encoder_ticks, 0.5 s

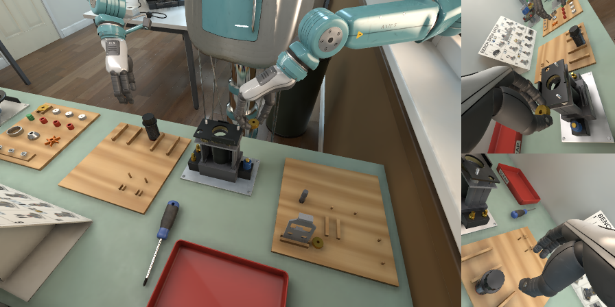R joints 67 51 -89 117 42 -50 43, 434 -144 203, 0 0 -100, 82 58 1, 50, tips 15 14 124, 21 80 126, 4 79 125. L joints 41 67 -58 123 63 -49 4, 387 218 218, 0 0 -100, -66 75 0, 17, tips 16 -31 124, 21 -63 125, 4 -63 126. Torso joints 429. Base. Camera 785 376 567, -59 -33 -74, -49 87 1
2807,2632,1033,3374,2523,1481,2536,50,15,14,124,21,80,126,4,79,125,2512,2806,1383,3446,2761,1496,2093,17,16,-31,124,21,-63,125,4,-63,126,429,0,0,2048

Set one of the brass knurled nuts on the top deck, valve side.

2807,2633,1033,3374,2524,1483,2535,50,15,14,124,21,80,125,4,79,125,2567,2719,1338,3403,2829,1458,1948,2,16,-37,123,21,-61,124,4,-60,125,429,0,0,2048
